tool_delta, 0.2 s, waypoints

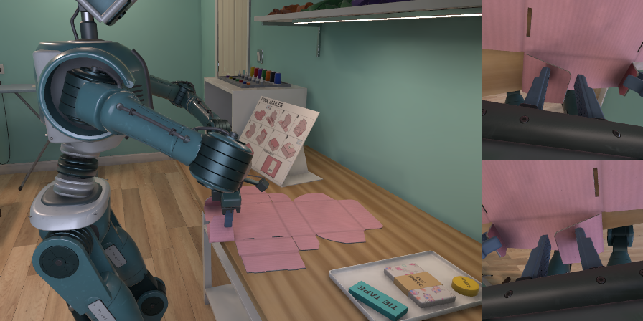R -33 478 967, -6 93 36, 14 36 -92, 35. L -56 478 1112, 6 93 -37, 13 -37 -92, 35. Base. Camera 530, 0 31 95, 100 -1 0

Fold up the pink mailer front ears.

R500490529498500500499 L500511530502500500499 B500500500
